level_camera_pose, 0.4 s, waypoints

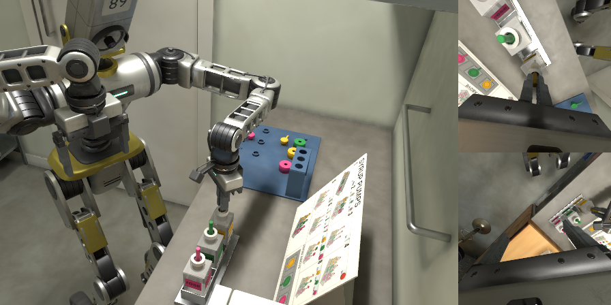R -237 516 650, 0 100 0, 75 0 67, 110. L 20 750 775, 0 100 0, -45 1 90, 9. Base. Camera 920, 3 60 80, 100 -5 0
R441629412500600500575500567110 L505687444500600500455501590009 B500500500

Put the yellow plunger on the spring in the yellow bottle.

L505688444500600500455500590021
